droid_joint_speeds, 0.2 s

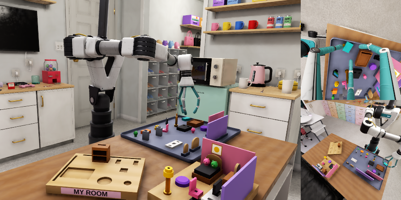R joints 98 -13 -100 95 84 -84 124, 454 269 56, 15 -4 -99, 95 -26 15, 63, tips 0 -37 199, 33 19 199, -33 19 199. Torso joints 268. Base. Camera 1124 -841 374, -64 74 -20, 75 66 3

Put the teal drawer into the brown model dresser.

[-0.03, 0.00, -0.03, -0.01, -0.03, 0.02, -0.01, 0.64, 0.000, 0.000, 0.000, 0.000, 0.000, 0.000, 0.000, 0.000, 0.000, 0.000, 0.000, 0.000, 0.00]
